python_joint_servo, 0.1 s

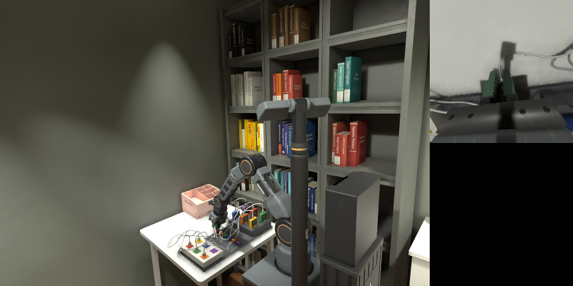R joints 2 35 107 1 18 -2, 567 -15 29, 34 0 -94, -2 -100 0, 11. Torso joints 400. Base. Camera -434 832 762, 74 -65 -18, -67 -74 -6
arm.servo_j([0.032, 0.609, 1.873, 0.020, 0.312, -0.034])
arm.gripper.move(0.011)
torso.move(0.400)
base.move(0.000, 0.000, 0.000)

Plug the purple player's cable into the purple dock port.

arm.servo_j([0.033, 0.599, 1.898, 0.023, 0.298, -0.038])
arm.gripper.move(0.009)
